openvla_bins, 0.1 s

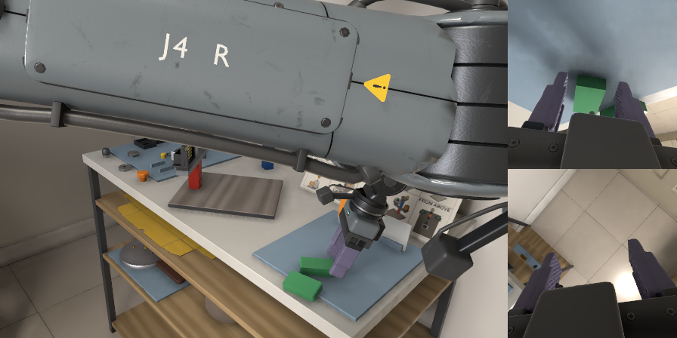R 279 131 316, 49 78 39, 10 39 -91, 80. L 165 183 795, -34 85 40, -9 39 -92, 56. Base. Camera 511, 4 -92 -39

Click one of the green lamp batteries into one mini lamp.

128 128 128 128 128 128 218 127 130 130 128 128 128 153 128 128 128
